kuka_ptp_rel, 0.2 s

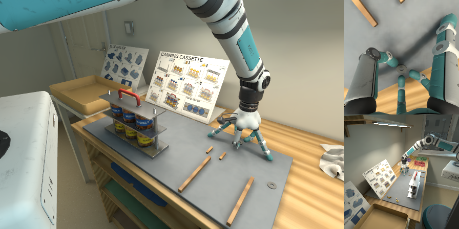R joints -8 65 69 1 46 -16, 713 91 831, 0 1 -100, 92 39 0, 35, tips 0 -26 132, 108 -35 133, 15 21 133, -15 20 132, -110 -36 132. Torso joints 753. Base. Camera 227 -247 1252, 43 76 -48, 87 -49 -1

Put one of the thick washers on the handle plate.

PTP_REL {A1 0.01, A2 -0.13, A3 -0.07, A4 0.00, A5 0.22, A6 -0.01}
GRIP(35.3)
